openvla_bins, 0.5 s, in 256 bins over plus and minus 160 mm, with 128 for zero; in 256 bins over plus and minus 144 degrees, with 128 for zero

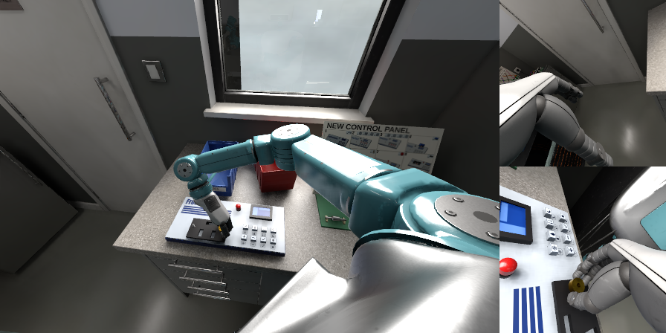R -90 197 546, 0 75 66, 63 51 -58, 20, tips 15 29 124, 24 64 126, 6 64 125. L -485 140 162, 0 75 66, 60 53 -60, 96, tips 15 12 123, 21 -106 124, 4 -106 125. Base. Head -37 41. Camera 564, 0 -75 -66

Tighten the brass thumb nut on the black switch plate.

128 127 129 128 156 152 5 129 136 126 127 125 127 128 124 127 128 128 128 128 128 128 255 128 128 128 128 128 128 128 128 128 128 128 128 128 128
